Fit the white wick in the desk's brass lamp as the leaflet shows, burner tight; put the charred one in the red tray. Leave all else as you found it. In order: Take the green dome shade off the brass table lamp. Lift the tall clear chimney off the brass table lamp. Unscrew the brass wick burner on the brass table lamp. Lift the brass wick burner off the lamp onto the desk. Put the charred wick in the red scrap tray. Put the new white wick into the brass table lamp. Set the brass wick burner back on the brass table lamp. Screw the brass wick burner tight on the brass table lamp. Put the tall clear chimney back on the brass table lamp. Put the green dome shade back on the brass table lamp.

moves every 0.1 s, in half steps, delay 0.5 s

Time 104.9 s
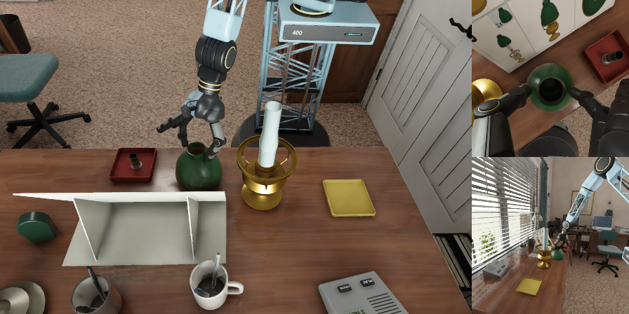C549 R473658401478592469419500558070t500452676i530624657m500546678r470624657e522496472

Rt500508498i500498502m500487497r500496504
Rt500516495i500494505m500474492r500493506
Rt500522493i500491508m500465488r500493506
R502490499i500492507r500492506
R500474500t500524493i500492506m500463488r500492506
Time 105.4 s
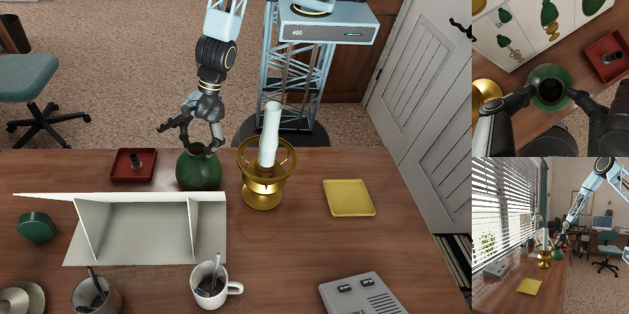C549 R473658401478592469419500558053t500462676i530624657m500538678r470624657e522496472

R500452500i500493505r500492506
R500436500i500495503r500492505
R502418499500498500500i500499501r500492505e516458552
R501402494500496500500r500493504e514454564
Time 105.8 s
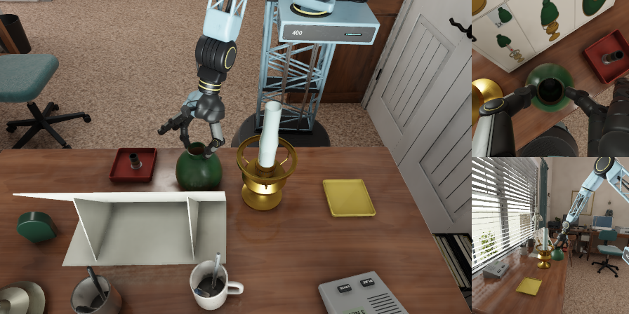C549 R473658401478593469418500558049t500463675i530617664m500536677r470617663e522496472

R501388494500494500500m500464487r500493504
R505384492500492500500
R507382489500490500500r500495502
R509382488500490500500
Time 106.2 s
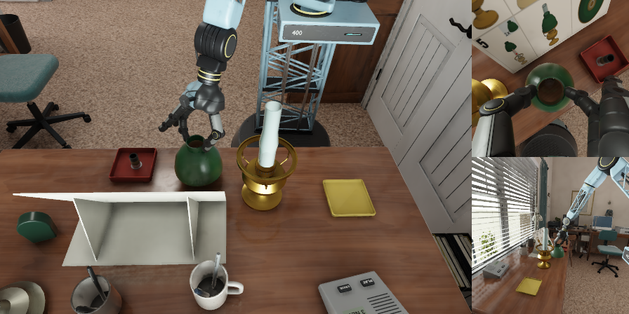C549 R473647401478592469418500558049t500463675i530605672m500536678r470607670e526490479

R513384487502490499500r500496501
R517384485502490499500i500501499r500496502
R522384482499490498500e528474549
R524386482499490498500e528476546
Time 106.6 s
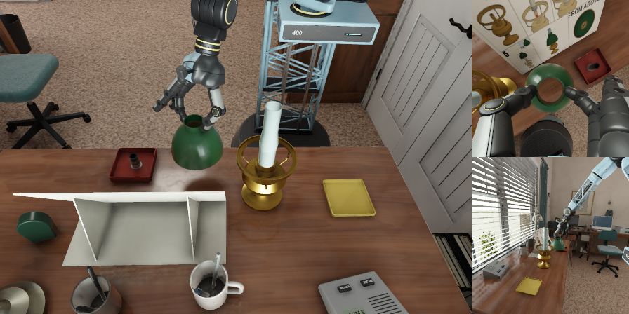C549 R474625399479592468415500553049t500463675i530607671m500536678r470600674e530480493

R532388483500488500500e531478539
R541390479500488500500
R549394477500490500500
R558402476499490498500
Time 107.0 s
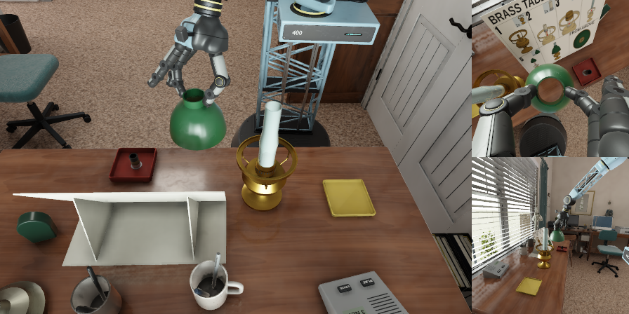C549 R477602396482592467412499547049t500463675i530604673m500536678r470595676e537474503

R569412471499490498500
R581426468502490499500
R595446467502490499500
R604470466500492500500
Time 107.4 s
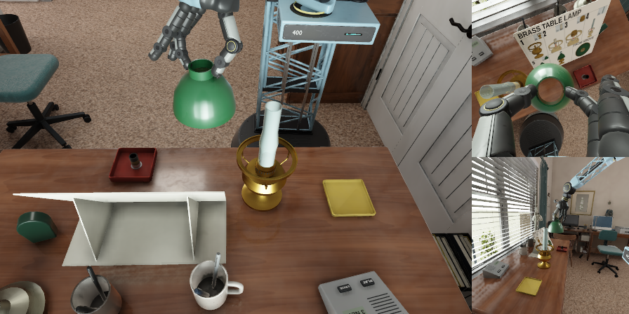C549 R485580393484592465409499541049t500463675i530603674m500536678r470594677e544469510

R599490469499494498500
R586504472499494498500
R566512478
R547512485500498500500
